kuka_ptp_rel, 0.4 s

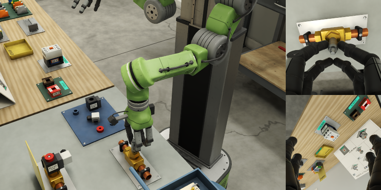R joints 90 -41 35 135 150 148 22, 195 -421 271, 46 -22 -86, 84 43 34, 126, tips 18 -74 147, 18 74 147, -18 74 147, -18 -74 147. L joints -5 1 23 78 134 129 -155, 488 163 90, 0 0 -100, -39 -92 0, 14, tips 18 14 146, 18 -16 147, -18 -7 146, -18 7 146. Torso joints 812. Base. Camera 1005 664 830, -58 -54 -61, -68 73 0

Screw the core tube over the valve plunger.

R: PTP_REL {A1 0.14, A2 -0.04, A3 0.06, A4 -0.04, A5 0.01, A6 0.07, A7 -0.16}
L: PTP_REL {A1 -1.71, A2 1.71, A3 -3.95, A4 2.25, A5 0.00, A6 -0.54, A7 40.07}
L: GRIP(38.1)
L: SET_thumb({thumb_x 0.0, thumb_y 12.7, thumb_z 0.1})
L: SET_index({index_x 0.0, index_y -15.0, index_z 0.0})
L: SET_middle({middle_x 0.0, middle_y -19.0, middle_z 1.0})
L: SET_ring({ring_x 0.0, ring_y 17.8, ring_z 0.7})
